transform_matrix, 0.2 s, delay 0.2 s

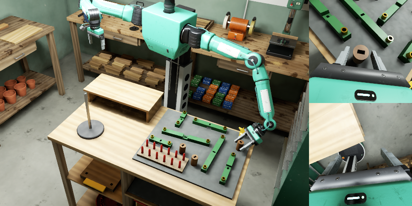R 461 -279 372, 0 0 -100, 0 -100 0, 110. L 344 779 48, 62 -46 -64, -60 -80 0, 60. Base. Camera 1618 1148 1319, -61 -49 -62, -64 77 2
right matrix: 1.000 0.000 -0.002 0.461 0.000 -1.000 0.000 -0.279 -0.002 0.000 -1.000 0.372; gripper: 0.110
left matrix: 0.512 -0.597 0.618 0.344 -0.383 -0.802 -0.458 0.779 0.769 -0.002 -0.639 0.048; gripper: 0.060
base: 0.000 0.000 0.000

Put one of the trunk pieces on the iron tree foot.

right matrix: 1.000 0.000 -0.001 0.461 0.000 -1.000 0.001 -0.279 -0.001 -0.001 -1.000 0.372
left matrix: 0.512 -0.597 0.618 0.344 -0.383 -0.802 -0.458 0.778 0.769 -0.002 -0.639 0.048; gripper: 0.020
